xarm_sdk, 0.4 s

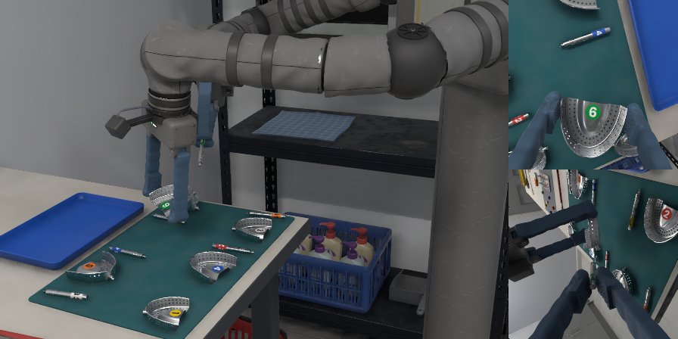R 580 -66 977, 43 75 -50, -25 -44 -86, 6. L 686 23 912, 6 -19 -98, 16 -97 19, 73. Camera 958 945 1323, -40 -84 -36, -90 44 -3
right.set_servo_cartesian([579.9, -66.2, 976.7, -120.1, -0.2, -29.8])
right.set_gripper_position(43)
left.set_servo_cartesian([686.3, 22.6, 912.1, 168.8, -1.6, 9.5])
left.set_gripper_position(503)

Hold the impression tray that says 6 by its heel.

right.set_gripper_position(0)
left.set_servo_cartesian([645.0, 38.2, 923.8, 177.9, 12.5, 54.3])
left.set_gripper_position(435)
